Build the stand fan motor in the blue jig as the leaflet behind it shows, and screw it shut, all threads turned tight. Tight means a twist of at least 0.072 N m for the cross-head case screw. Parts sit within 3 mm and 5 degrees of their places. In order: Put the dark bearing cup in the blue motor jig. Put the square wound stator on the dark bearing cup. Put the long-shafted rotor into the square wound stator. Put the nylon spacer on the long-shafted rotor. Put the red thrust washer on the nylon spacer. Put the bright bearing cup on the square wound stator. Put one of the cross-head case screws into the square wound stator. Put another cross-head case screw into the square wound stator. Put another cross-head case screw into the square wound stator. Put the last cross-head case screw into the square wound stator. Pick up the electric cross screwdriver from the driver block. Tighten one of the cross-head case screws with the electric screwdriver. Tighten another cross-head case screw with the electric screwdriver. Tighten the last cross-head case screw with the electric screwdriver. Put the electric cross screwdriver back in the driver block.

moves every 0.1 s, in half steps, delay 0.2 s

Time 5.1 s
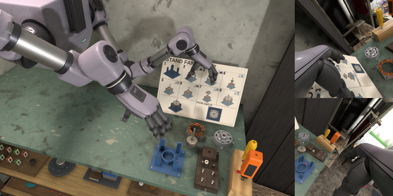C540 R500611355500600500596500471096t515488623i526605624m505606625r484606622l460602603e410519337 L566643457500600500404500529096t515512623i526395624m505394625r484394622l460398603e479641469

hold
B499497502
B497488508
B495476517
B492465525
B490454532
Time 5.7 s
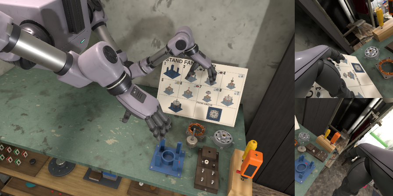C540 R500611354500600500596500473096t515488623i526605624m505606625r484606622l460602603e410519335 L565643456500600500404500527096t515512623i526395624m505394625r484394622l460398603e478641468

B488446538
B487441542
B487438545
B487436546
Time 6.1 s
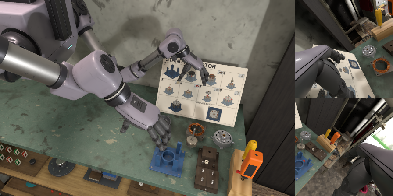C540 R500611345500600500599500483096t515488623i526605624m505606625r484606622l460602603e413518319 L554643453500600500401500517096t515512623i526395624m505394625r484394622l460398603e468641457

B487437544
B488441542
B489447538
B490455533
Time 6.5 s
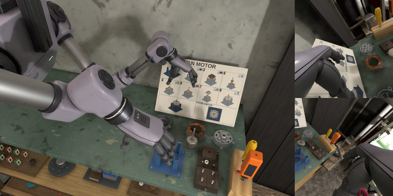C540 R502611333500600500600500496096t515488623i526605624m505606625r484606622l460602603e419518296 L541643448500600500400500504096t515512623i526395624m505394625r484394622l460398603e455641440

B492465525
B495476517
B497488509
B499496506
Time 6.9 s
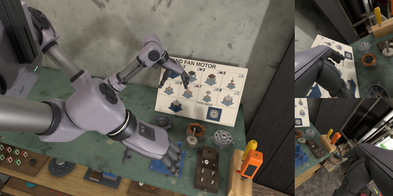C540 R504611325500600500600500505096t515488623i526605624m505606625r484606622l460602603e425519279 L532643443500600500400500495096t515512623i526395624m505394625r484394622l460398603e447641426

B500497511
B500494522
B499490534
B498487546
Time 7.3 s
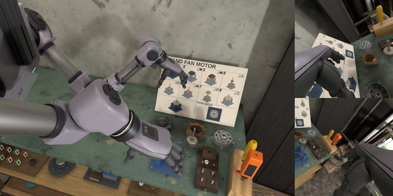C540 R506611327500600500600500508096t515488623i526605624m505606625r484606622l460602603e428519277 L530643445500600500400500492096t515512623i526395624m505394625r484394622l460398603e445641424

B498484556
B499481563
B499479570
B499479573
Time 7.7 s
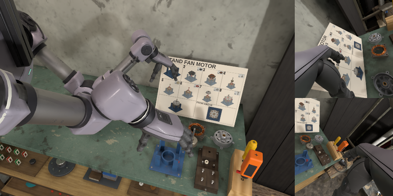C540 R513611339500600500597500523096t515488623i526605624m505606625r484606622l460602603e442518278 L521643460500600500403500477096t515512623i526395624m505394625r484394622l460398603e440641427

B499478576
B499477580
B499478579
B499479576
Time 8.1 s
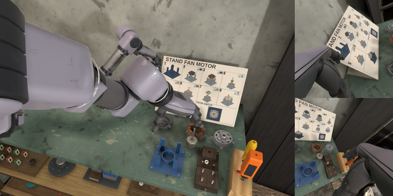C540 R523611362500600500589500546096t515488623i526605624m505606625r484606622l460602603e471518287 L500643481500600500411500454096t515512623i526395624m505394625r484394622l460398603e429641429

B499479572
B499481566
B499483559
B499486549
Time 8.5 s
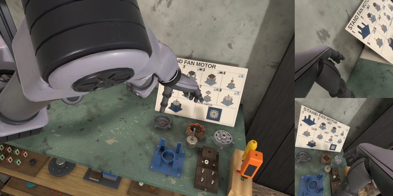C540 R526611381500600500578500563096t515488623i526605624m505606625r484606622l460602603e488518296 L480643493500600500422500437096t515512623i526395624m505394625r484394622l460398603e422641429

B500489539
B500492529
B500495518
hold
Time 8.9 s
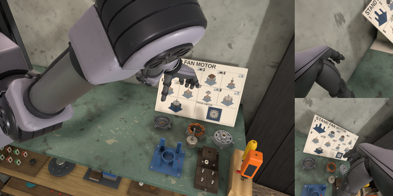C540 R526611395500600500568500573096t515488623i526605624m505606625r484606622l460602603e501518306 L465643500500600500432500427096t515512623i526395624m505394625r484394622l460398603e415641427

hold
B500500500
hold
R507498497501502498500
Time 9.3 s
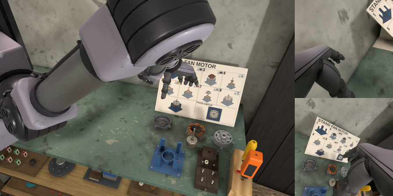C540 R526611398500600500567500574096t515488623i526605624m505606625r484606622l460602603e504519309 L463643501500600500433500426096t515512623i526395624m505394625r484394622l460398603e414641427

R516496494501506498500
R527494489502510497500
R536492483505514496500
R543492476506516495500
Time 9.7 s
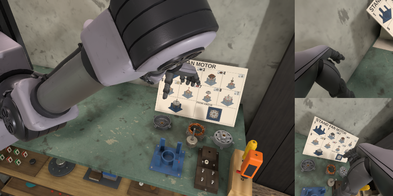C540 R529610396501600501570498572096t515488623i526605624m505606625r484606622l460602603e505521306 L462643501500600500433500426096t515512623i526395624m505394625r484394622l460398603e414641427

R550494469506520495500
R555498462505524496500
R555504455504528498500
R554512450503530499500
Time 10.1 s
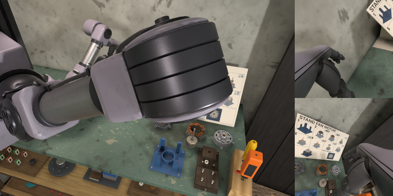C540 R538609391505600505578493562096t515488623i526605624m505606625r484606622l460602603e508530297 L462643501500600500433500426096t515512623i526395624m505394625r484394622l460398603e414641427

R550520444501530503500
R545530441498530506500
R536540440499530509500
R526550440497530512500
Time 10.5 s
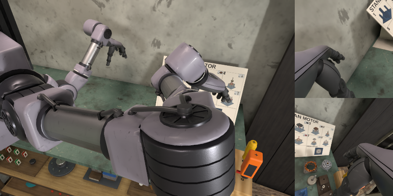C540 R550613379504600506591494542096t515488623i526605624m505606625r484606622l460602603e513554283 L462643501500600500433500426096t515512623i526395624m505394625r484394622l460398603e414641427

R513556446493528517500
R505558450492526519500
R495560458492522519500e492622502
R485560468493518522500e488616511
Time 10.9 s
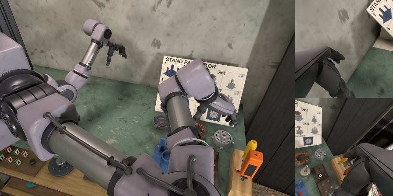C540 R553623368494600504597505524096t515488623i526605624m505606625r484606622l460602603e513575279 L462643501500600500433500426096t515512623i526395624m505394625r484394622l460398603e414641427

R479558474491514523500e485608519
R474554482491510523500
R469550489493508522500
R468542493492506519500
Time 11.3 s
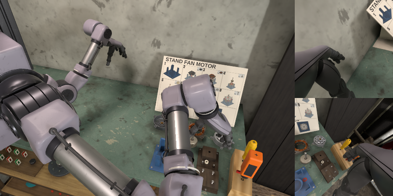C540 R548637362476597500597524510096t515488623i526605624m505606625r484606622l460602603e510605282 L462643501500600500433500426096t515512623i526395624m505394625r484394622l460398603e414641427

R471536497493504517500
R473528501494502515500
R480520501497500512500
R487512501497500508500
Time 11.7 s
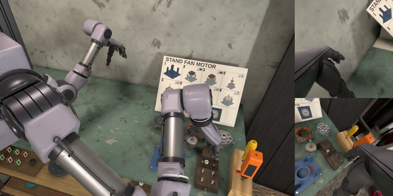C540 R542644361465594497593535506096t515488623i526605624m505606625r484606622l460602603e507617287 L462643501500600500433500426096t515512623i526395624m505394625r484394622l460398603e414641427

R494506498
R497502501499500502500
hold
hold
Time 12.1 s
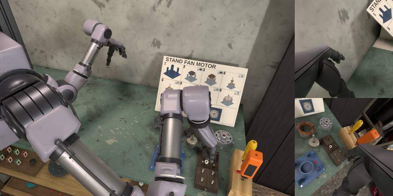C540 R540646361460592496592540505096t515488623i526605624m505606625r484606622l460602603e505623291 L462643501500600500433500426096t515512623i526395624m505394625r484394622l460398603e414641427

hold
Rt502501500i500501499
Rt527518502i501506497m500506499r500502499
Rt554548492i502523488m500519496r499511496l499503498
Rt557576473i503530481m500534487r497525488l498508494
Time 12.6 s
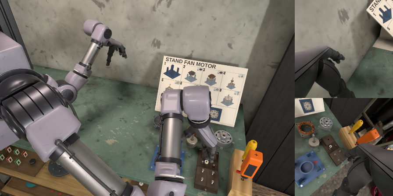C540 R540646361460592496591540505096t517489623i526605624m505606625r484606622l460602603e505624291 L462643501500600500433500426096t515512623i526395624m505394625r484394622l460398603e414641427

Rt526589455i503527480m500534484r497526486l496516487
Rt490573458m500527482r498522485l496516486
Rm500513489r499512490l497513488
Rt488513493i500499500l499505494
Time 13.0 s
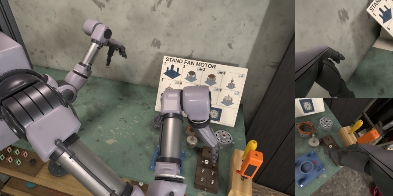C540 R540646361460592496591540505050t580575591i529637604m505643612r481632609l458612596e505624291 L462643501500600500433500426096t515512623i526395624m505394625r484394622l460398603e414641427

Rt494498504i498482515m500486511r500497502l500502498
Rt494483512i495452527m500443522r503466517l503485511
Rt484469512i492426523m500404498r508418506l511450516
Rt472458505i493430510m500411463r508408467l516423491
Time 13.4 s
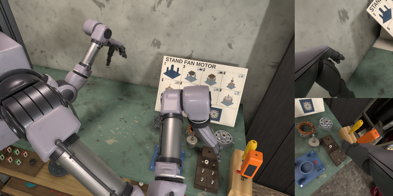C540 R540646361460592496591540505024t560598579i529630610m505643611r481637604l456620588e505623291 L462643501500600500433500426096t515512623i526395624m505394625r484394622l460398603e414641427

Rt468459495m500450450r505438448l513436461
Rt478474494m500486467r501479462l506467460
Rt488486494m500499490
Rt494498495i500497499m500499497r500500495l500499494
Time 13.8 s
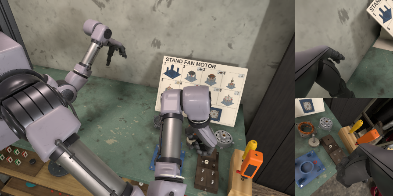C540 R540646361460592496591540505000t531553586i521552626m505544581r489540575l473539574e505623291 L462643501500600500433500426096t515512623i526395624m505394625r484394622l460398603e414641427

R502504501502500501500t497498498i500497499m500500499l500500496
R507512505503500499500t498498499i500496499l500501496
R512522511504502498500
R515536520507504497500
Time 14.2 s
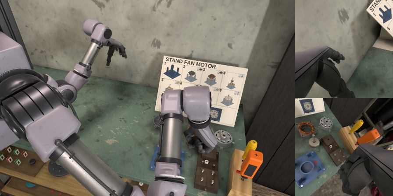C540 R540647361460592496591540506000t522545581i521548625m505544575r489540567l473537561e505623291 L462643501500600500433500426096t515512623i526395624m505394625r484394622l460398603e414641427

R519554525508504498500
R517574531507504497500
R508586537504504498500
R495594543
